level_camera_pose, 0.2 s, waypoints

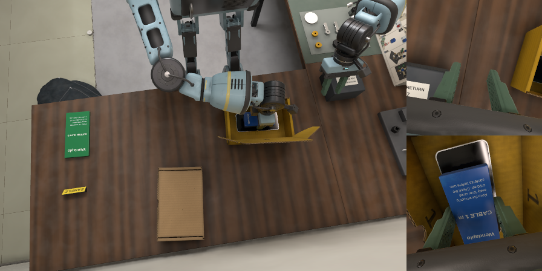R 214 957 327, 1 100 0, 6 0 -100, 54. L 447 865 398, 4 90 -42, -99 -1 -13, 40. Base. Camera 1008, 1 96 26, 100 -1 0
R554739332501600500506500400054 L612716350504590458401499487040 B500500500

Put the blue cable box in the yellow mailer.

R554743332501600500506500400053 L612716350505590457401499486040
